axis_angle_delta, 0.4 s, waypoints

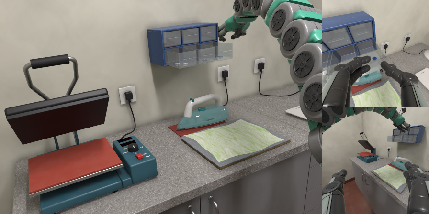R 314 -297 301, 77 64 -7, 64 -76 5, 126, tips 0 -75 146, 12 74 147, -12 74 147. L 808 -228 443, 75 -44 -50, -56 -82 -12, 22, tips 0 20 146, 12 -19 147, -12 -19 146. Camera 53 656 576, 78 -52 -35, -58 -81 -9

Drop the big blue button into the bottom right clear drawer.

right position: 0.0 0.0 0.0; rotation: -0.20 -0.10 -0.97 0.1
left position: -7.2 3.6 0.6; rotation: 0.53 0.84 -0.12 9.9; gripper: 4.7; thumb: 0.0 1.2 0.0; index: 0.0 -1.2 0.0; middle: 0.0 -1.2 0.0
